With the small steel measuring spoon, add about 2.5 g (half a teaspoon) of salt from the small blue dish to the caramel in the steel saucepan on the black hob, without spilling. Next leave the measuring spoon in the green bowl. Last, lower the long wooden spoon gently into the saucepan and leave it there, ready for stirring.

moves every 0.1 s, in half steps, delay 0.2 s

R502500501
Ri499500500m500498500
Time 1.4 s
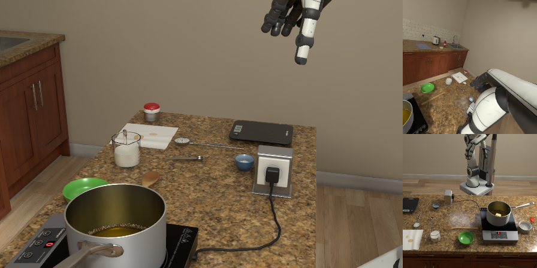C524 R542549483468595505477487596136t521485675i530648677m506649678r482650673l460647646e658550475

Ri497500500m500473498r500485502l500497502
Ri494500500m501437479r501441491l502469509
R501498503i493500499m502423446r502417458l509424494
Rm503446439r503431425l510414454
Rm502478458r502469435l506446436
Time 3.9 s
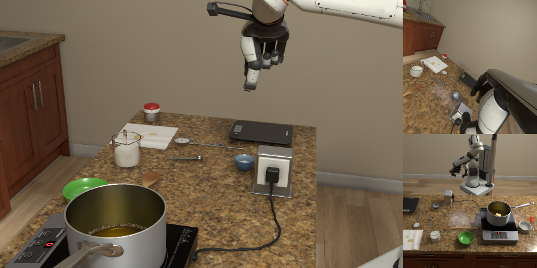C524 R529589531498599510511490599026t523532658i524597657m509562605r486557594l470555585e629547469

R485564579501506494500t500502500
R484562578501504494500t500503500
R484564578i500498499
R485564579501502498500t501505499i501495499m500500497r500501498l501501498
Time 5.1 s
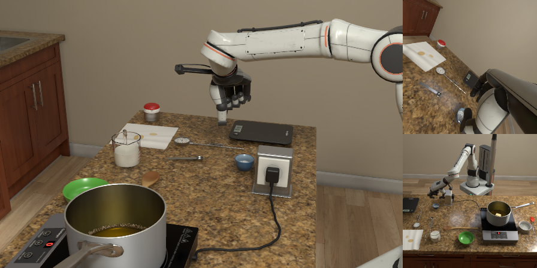C524 R518634581510599506514493599019t524538654i524595656m509562605r486557594l470555585e599558491

R495552540501496503500
R496538527501496503500
R498524514
R498512508
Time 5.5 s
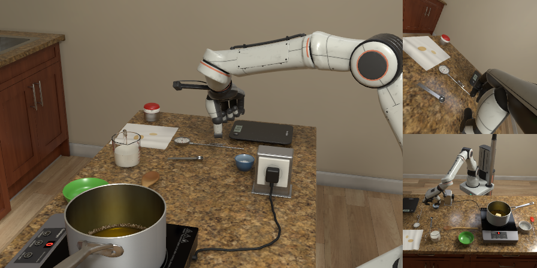C524 R517648592510599504512495599019t524538654i524595656m509562605r486557594l470555585e594563497

hold
hold
hold
hold
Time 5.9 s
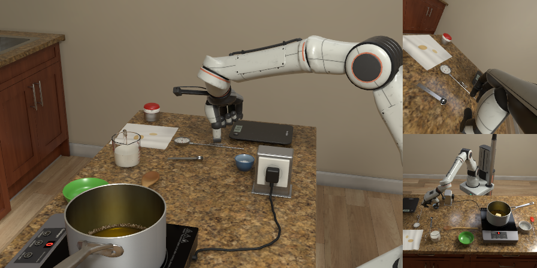C524 R516651593510599504511495599019t524538654i524595656m509562605r486557594l470555585e593563498

hold
R503496497
hold
hold
hold
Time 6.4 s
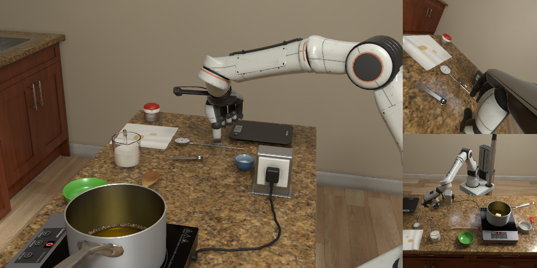C524 R516650593509599505511494599019t524538654i524595656m509562605r486557594l470555585e594563498

R493502501
R482508501
R466518502
R453526502499502502500
R444532503
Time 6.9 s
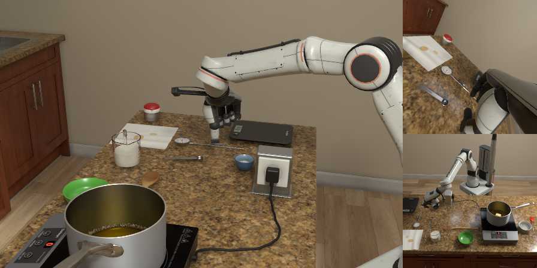C524 R513652593510599504511495599019t524538654i524595656m509562605r486557594l470555585e590566499

R441532504
R444530503500500500500
R448528503
R457526502
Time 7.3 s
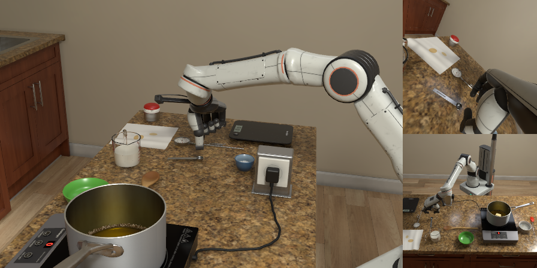C524 R501658594509599504512495599019t524538654i524595656m509562605r486557594l470555585e582573503

R466526502501500503500
R479526502
R491524500
R500516500
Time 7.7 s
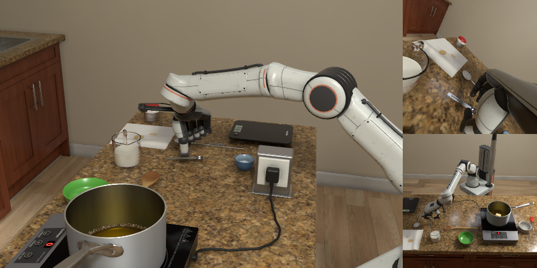C524 R491665594510599503513496599019t524538654i524595656m509562605r486557594l470555585e573584506

R503510499
hold
hold
hold
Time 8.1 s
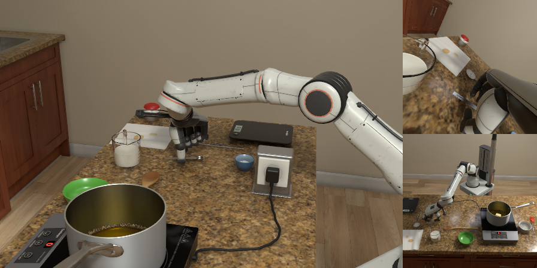C524 R490669595509600503513495599019t524538654i524595656m509562605r486557594l470555585e572586506

hold
hold
R504498500
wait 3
R502500501
R498504504
R497506505
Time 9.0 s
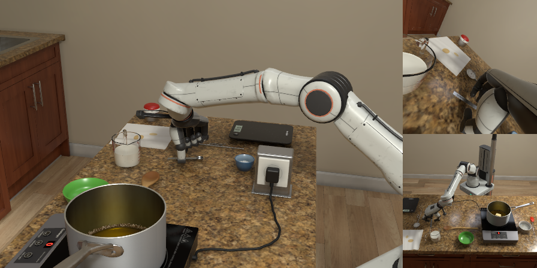C524 R490669595509600504513495599019t524538654i524595656m509562605r486557594l470555585e572585506

R499506502
R500506500
R503508499
R503510499
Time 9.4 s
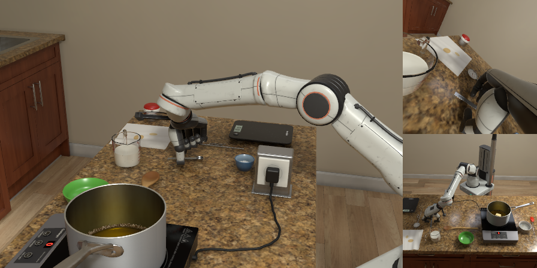C524 R489671595509600503513495599019t524538654i524595656m509562605r486557594l470555585e571588507

R503510499
R503508499
R503498499
Rt501500501
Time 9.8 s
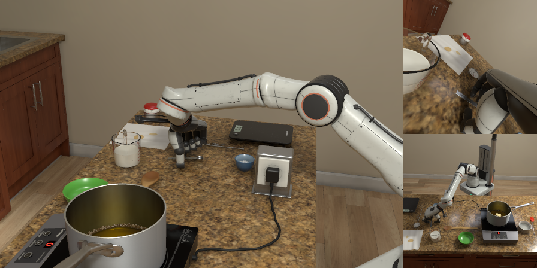C524 R489673595509600503513496599019t524538654i524595656m509562605r486557594l470555585e571588507

hold
Rt501500501
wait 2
Rt501502501i500498501
Rt501508500i501493500
Rt500511500i501488500
Rt500510500i501488500
Rt500506500i500495500
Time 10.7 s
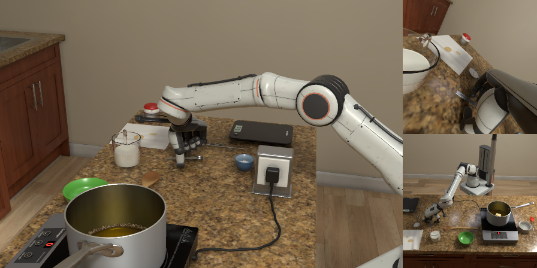C524 R489673595509600503513496599009t524545655i525589656m509562605r486557594l470555585e571588507

Rt500505500i500495500
Rt500494500i500499500
Rt501496499i501495499m500500498r499501497l500500498
R503500499t501498499i501495499m500500496r500500496l500500496
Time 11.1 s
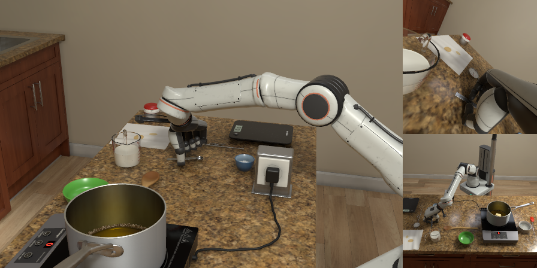C524 R489673596509600504513495599000t524550655i526582657m509561605r486557594l470555585e571588507

Rt500502499m500500495r500500496
Rm500500495r500500496l501501496
Rt500502500i500498500m500500496r500501496
R503500499m500501497l500501497
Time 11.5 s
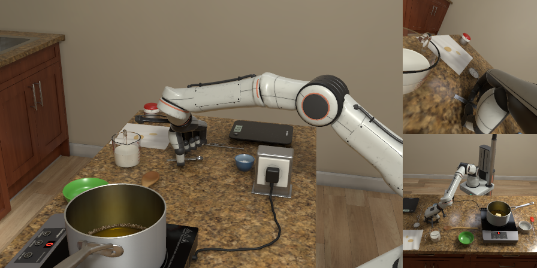C524 R489673595509600504513495599000t525548654i527578656m509561600r486557590l470555581e571588507

Rt500502500i500498500m500501498r499501497l500501498
Rt500502500i500498500m500501498r499501498
hold
Rt500503499
Ri500497499
hold
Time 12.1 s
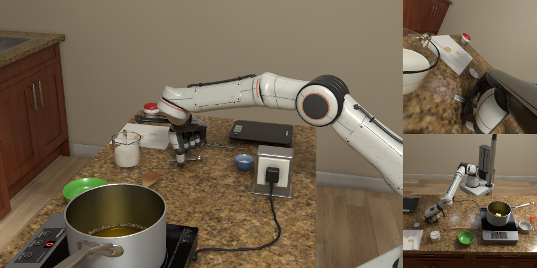C524 R489673595509600504513495599000t524549654i526577656m509563595r486558585l470557577e571588507

hold
R504498500
R504496500
R503492499500498500500
R502486501498494499500
R502482501496490498500
R501480503495484497500t500502500
R499484502492478498500
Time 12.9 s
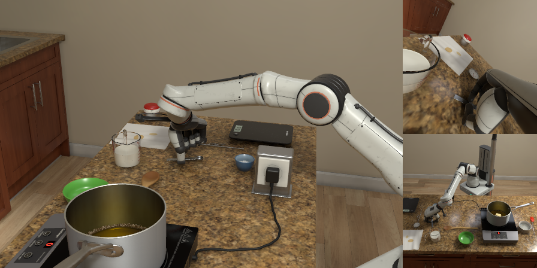C524 R489671596510599503508497600000t524550654i526576656m509563595r486558585l470557577e572587507

R498486504492472498500
R498490504492468498500i500498500m500500501
R498490504489466499500m500500502r500500501l501500501
R499490502491466500500t500501500i500499500m500499503r500500502l501499502
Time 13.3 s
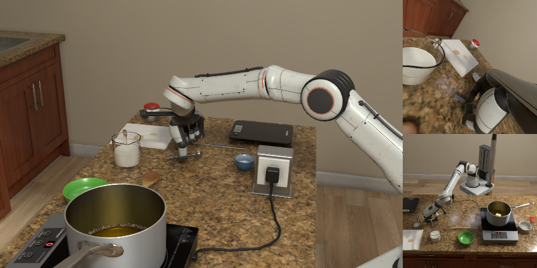C524 R488669596512599499491502600000t524551654i526576656m509563595r486558585l470557577e574585508

R499490502493466501500m500500504r500500503l501499503
R501490503493466501500m500500504r500500503
R501490503495468502500l500499502
R500492500495470502500t501500500m500500503r500500502l500499502
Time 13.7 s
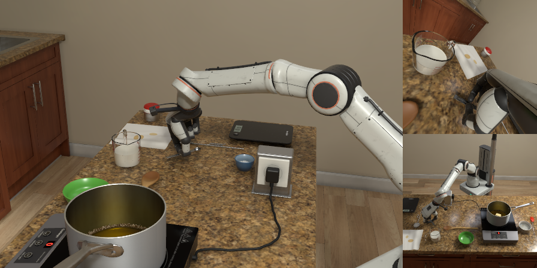C524 R488667597515599496462509592000t524551655i526576657m509562599r486558588l470557580e578582510

R502492501494470504500r500500502
R502492501496472505500
R503492499497472503500m499500502r500500501l501500501
R503494499497474503500t499500500
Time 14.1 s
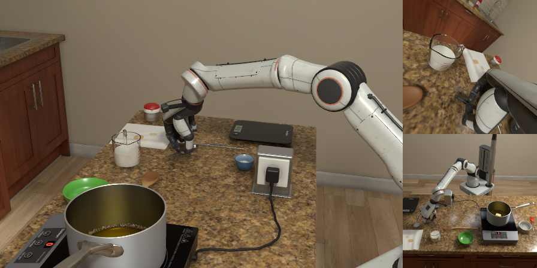C524 R487666597515599496444512582000t525550655i526576657m509562602r486558591l470556582e580581511

R502492501496474505500r500500501
R504492500497474503500
R504492500497476503500
R503494497496476505500
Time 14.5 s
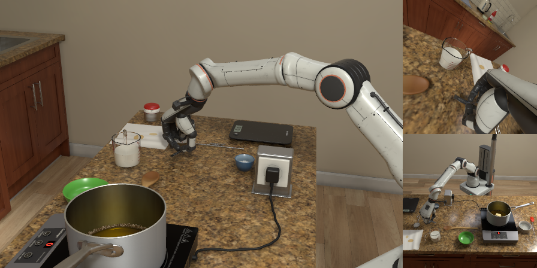C524 R487665597514599497426513566000t524550655i526576657m509561603r486558592l470556583e583580514

R505496498497476503500l500500501
R505496498497476503500
R505496498497476503500
R505496498498476504500
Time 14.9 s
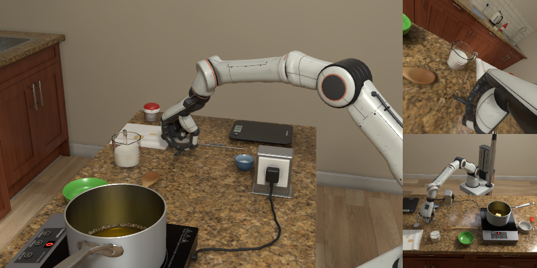C524 R487664597513599497415513551000t524550655i526576657m509561603r486558592l470555583e584580516

R505496498497476505500
R505498498496476505500
R505500498497474503500
R504502495498474504500
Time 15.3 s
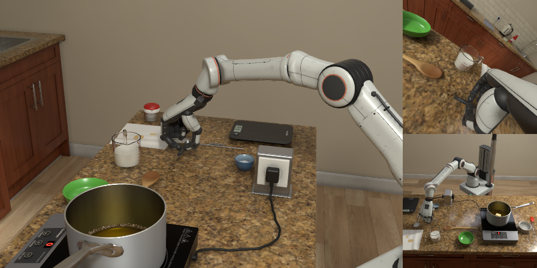C524 R488664597512599498407511536000t524550655i526576657m509561603r486558592l470555584e585581517

R506500496497474505500
R506500496497474505500
R505502498497474505500
R505504498498472504500
